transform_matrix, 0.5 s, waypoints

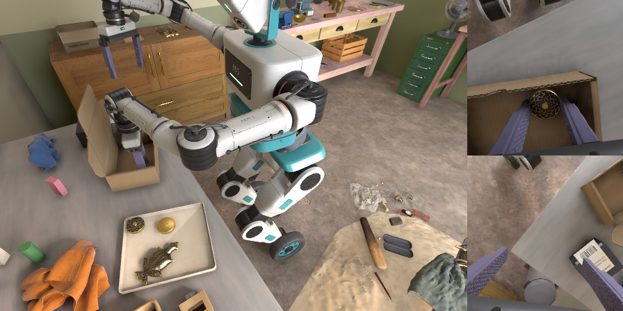R 467 -348 979, 6 1 -100, 77 64 5, 128. L 502 10 777, 0 0 -100, 13 99 0, 49. Base. Camera 444 688 1374, -28 -68 -67, -92 39 -1
right matrix: -0.636 0.769 0.056 0.467 0.771 0.637 0.014 -0.348 -0.025 0.052 -0.998 0.979; gripper: 0.128
left matrix: -0.992 0.126 0.000 0.502 0.126 0.992 -0.003 0.010 -0.001 -0.003 -1.000 0.777; gripper: 0.049
base: 0.000 0.000 0.000

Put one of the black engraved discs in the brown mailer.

right matrix: -0.636 0.769 0.056 0.468 0.771 0.637 0.014 -0.348 -0.025 0.052 -0.998 0.979
left matrix: -0.992 0.124 -0.001 0.502 0.124 0.992 0.001 0.010 0.001 0.001 -1.000 0.767; gripper: 0.059
